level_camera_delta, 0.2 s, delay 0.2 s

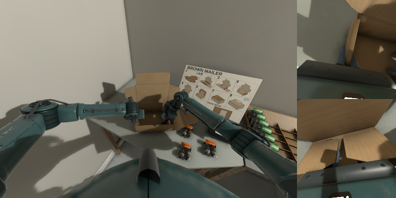R 95 543 389, -37 93 -1, 3 0 -100, 45. L -81 534 390, -2 91 42, 100 0 5, 10. Base. Head 0 43. Camera 561, 0 68 73, 100 0 0

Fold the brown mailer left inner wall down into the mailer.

R500507499499500500500 L500523500500500499499 B500500500
